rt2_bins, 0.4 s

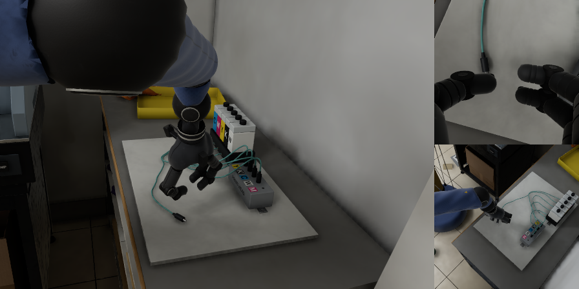R 822 71 103, 10 29 -95, 89 39 22, 23, tips 0 -23 158, 15 22 160, -15 22 160. Base. Camera 599 -711 620, 31 85 -44, 95 -31 7

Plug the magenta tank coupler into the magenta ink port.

0 113 128 109 80 139 160 216 128 128 128 128 128 128 128 128 128 128 128 128
